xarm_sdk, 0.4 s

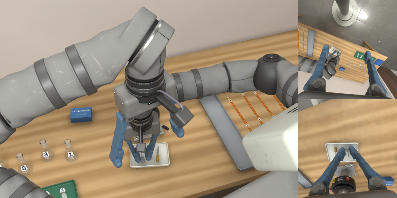R 525 31 33, 0 0 -100, 29 96 0, 15. L 321 114 371, 0 0 -100, -2 100 0, 124. Camera -95 320 970, 62 -32 -71, -48 -88 -2
right.set_servo_cartesian([525.0, 30.6, 32.5, -179.9, -0.2, 163.1])
right.set_gripper_position(102)
left.set_servo_cartesian([320.7, 113.6, 371.1, -179.9, -0.1, -178.6])
left.set_gripper_position(850)

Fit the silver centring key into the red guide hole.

right.set_servo_cartesian([525.1, 30.6, 12.5, -180.0, -0.1, 163.1])
left.set_servo_cartesian([320.6, 113.5, 371.2, -179.9, -0.1, -178.6])
